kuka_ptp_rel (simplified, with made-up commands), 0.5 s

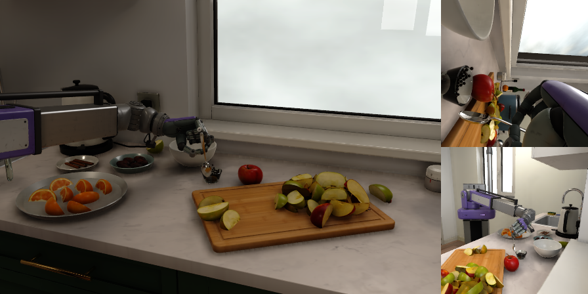R joints -42 82 209 -78 -74 40, 727 325 106, 30 -79 -53, 94 16 30, 0, tips 18 40 103, 20 54 103, 7 32 70, -8 29 64, -18 31 57. Torso joints 695. Camera 446 -675 470, 29 90 -32, 95 -31 0

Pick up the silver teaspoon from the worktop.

PTP_REL {A1 -4.12, A2 -0.50, A3 -25.9, A4 8.50, A5 -8.54, A6 18.95}
